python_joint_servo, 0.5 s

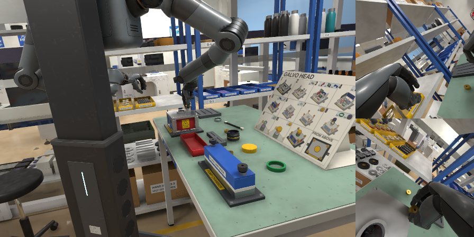R joints 7 61 -53 114 18 -37 40, 458 -197 109, -1 0 -100, 89 46 -1, 16, tips 16 31 123, 25 63 123, 6 65 124, -13 40 62. L joints -10 37 -54 116 -62 -44 88, 436 55 208, 56 -11 -82, -81 14 -57, 12, tips 16 -32 123, 25 -61 124, 6 -61 125, -13 -40 67. Torso joints 860. Base. Camera -687 -523 377, 91 31 -28, 30 -95 -8
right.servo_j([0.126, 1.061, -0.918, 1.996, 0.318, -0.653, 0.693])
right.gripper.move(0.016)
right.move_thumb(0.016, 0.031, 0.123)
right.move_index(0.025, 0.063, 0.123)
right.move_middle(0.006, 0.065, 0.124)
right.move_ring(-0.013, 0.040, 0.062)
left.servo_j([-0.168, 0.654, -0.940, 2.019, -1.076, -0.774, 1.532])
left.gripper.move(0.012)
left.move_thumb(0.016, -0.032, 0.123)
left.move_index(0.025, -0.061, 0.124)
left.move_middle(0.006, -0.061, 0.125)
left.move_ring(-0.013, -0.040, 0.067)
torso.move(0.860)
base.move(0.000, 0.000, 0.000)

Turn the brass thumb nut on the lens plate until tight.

right.servo_j([-0.041, 0.501, -0.723, 1.877, -0.294, -1.400, 1.453])
right.gripper.move(0.002)
right.move_thumb(0.018, 0.043, 0.119)
right.move_index(0.025, 0.060, 0.123)
right.move_middle(0.006, 0.059, 0.122)
right.move_ring(-0.013, 0.041, 0.058)
left.servo_j([-0.167, 0.652, -0.941, 2.018, -1.077, -0.775, 1.531])
left.move_middle(0.006, -0.061, 0.124)
base.move(0.000, 0.000, 0.001)
